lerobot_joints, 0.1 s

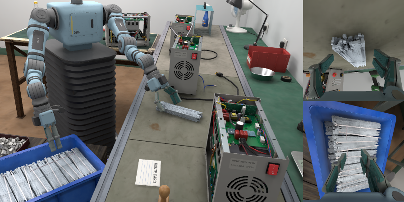R joints 43 23 51 25 -80 73, 548 -374 195, 31 8 -95, 95 4 31, 40. L joints 62 -14 31 -27 -57 30, 688 127 300, 65 16 -75, -22 97 1, 104. Torso joints 202. Camera 1561 -694 908, -70 57 -44, 61 79 5
{"right_j1.pos": 43.3, "right_j2.pos": 22.8, "right_j3.pos": 50.8, "right_j4.pos": 25.4, "right_j5.pos": -79.6, "right_j6.pos": 72.6, "right_grip.pos": 33, "left_j1.pos": 62.2, "left_j2.pos": -13.8, "left_j3.pos": 30.8, "left_j4.pos": -26.5, "left_j5.pos": -56.6, "left_j6.pos": 30.0, "left_grip.pos": 87, "t1.pos": 201.6}

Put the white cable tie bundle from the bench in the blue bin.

{"right_j1.pos": 45.3, "right_j2.pos": 24.8, "right_j3.pos": 52.7, "right_j4.pos": 29.5, "right_j5.pos": -84.5, "right_j6.pos": 71.6, "right_grip.pos": 33, "left_j1.pos": 62.5, "left_j2.pos": -13.7, "left_j3.pos": 30.1, "left_j4.pos": -26.5, "left_j5.pos": -56.2, "left_j6.pos": 30.1, "left_grip.pos": 87, "t1.pos": 201.6}
